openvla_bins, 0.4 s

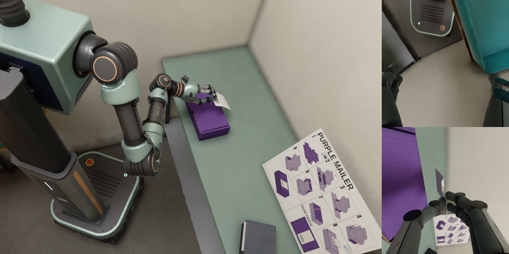R 89 -121 1203, 86 15 49, 47 -59 -66, 0, tips 0 -5 145, 12 8 147, -12 8 146. L -624 -228 1290, 0 46 89, -98 -17 8, 126, tips 0 87 139, 12 -86 139, -12 -85 140. Base. Camera 1136, 10 -50 -86

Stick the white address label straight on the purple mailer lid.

114 136 124 124 132 143 0 128 128 128 128 128 128 128 128 128 127 128 128 128 128 128 255 128 128 128 128 128 128 128 128 128 128 128 128
